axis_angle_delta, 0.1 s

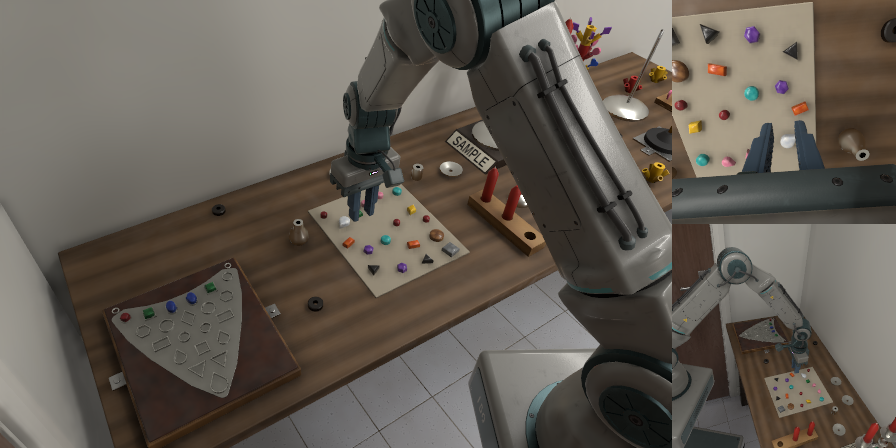R 299 -454 84, 1 1 -100, 88 48 1, 22. Base. Camera 381 229 746, -4 -70 -71, -100 3 2

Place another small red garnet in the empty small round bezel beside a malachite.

position: -4.1 -2.2 -1.3; rotation: -0.42 0.56 -0.72 0.7
base: 0.0 0.0 0.0
